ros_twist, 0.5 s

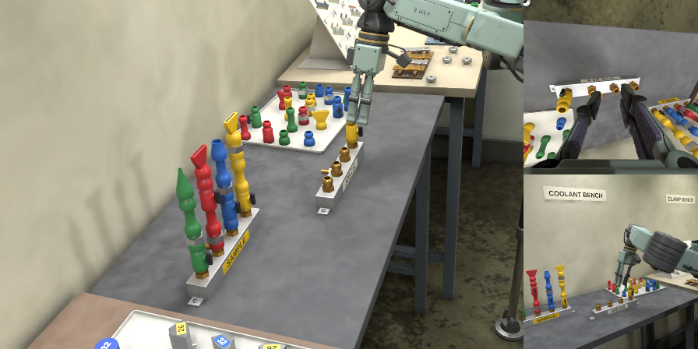R 563 171 145, 20 24 -95, 22 93 29, 32. Base. Camera 540 1376 717, 18 -84 -50, -98 -14 -12

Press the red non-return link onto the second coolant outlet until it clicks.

twist: {linear: {x: 0.036, y: -0.065, z: 0.019}, angular: {x: -0.05, y: 0.04, z: 0.15}}
gripper: {position: 0.032}
cmd_vel: {linear: {x: 0.000, y: 0.000}, angular: {z: 0.000}}
